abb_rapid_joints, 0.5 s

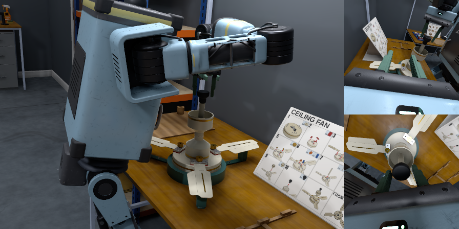R joints 110 15 -91 121 -81 88 -134, 289 -10 323, 1 -2 -100, 86 -51 1, 52. L joints 55 63 -53 99 150 -61 94, 426 203 323, -1 -99 -17, -100 1 1, 44. Torso joints 505. Base. Camera -259 -1112 668, 34 88 -34, 94 -34 6
T_ROB_R: MoveAbsJ [110.4,15.2,-90.6,120.7,-81.0,87.8,-134.0], vmax, fine, tool0;
T_ROB_R: g_MoveTo 52.5;
T_ROB_L: MoveAbsJ [54.8,63.0,-52.7,99.4,150.5,-60.6,94.1], vmax, fine, tool0;
T_ROB_L: g_MoveTo 44.2;
Set_torso [505.3];
Set_base [0.0,0.0,0.0];

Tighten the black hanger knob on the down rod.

T_ROB_R: MoveAbsJ [112.9,15.0,-93.5,120.4,-79.6,84.9,-90.0], vmax, fine, tool0;
T_ROB_R: g_MoveTo 39.5;
T_ROB_L: MoveAbsJ [54.6,62.9,-52.9,99.1,150.5,-60.7,93.9], vmax, fine, tool0;
Set_torso [506.3];
Set_base [0.1,0.1,0.0];
